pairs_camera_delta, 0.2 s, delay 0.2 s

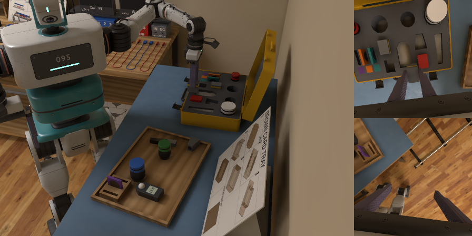R -490 96 1061, 0 80 60, -88 29 -38, 128. L 73 -155 1554, -1 80 59, -24 58 -78, 31. Base. Camera 934, 0 -80 -60

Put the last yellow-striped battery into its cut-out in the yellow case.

R: position x=+0 y=+0 z=+0 rotation rx=-0.1 ry=+0.0 rz=+0.0 | L: position x=+39 y=-39 z=+62 rotation rx=+0.5 ry=-0.3 rz=-0.6 grip=-31 | base forward=+0 left=+0 turn_left=+0.0
